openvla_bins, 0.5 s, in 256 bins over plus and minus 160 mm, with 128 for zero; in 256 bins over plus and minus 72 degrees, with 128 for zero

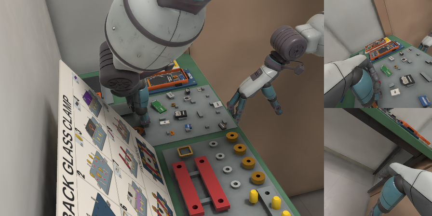R 308 22 1262, 21 81 54, -98 19 8, 119, tips 21 -14 152, 30 130 154, 6 130 154. L -47 26 998, 23 80 55, 27 49 -83, 0, tips 25 -45 133, 28 -70 136, 9 -54 87. Base. Camera 1407, -11 -84 -54

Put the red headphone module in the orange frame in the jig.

128 128 128 128 128 128 255 128 128 128 128 128 128 128 128 128 128 94 116 126 123 136 0 128 128 128 128 128 128 128 128 127 128 128 128
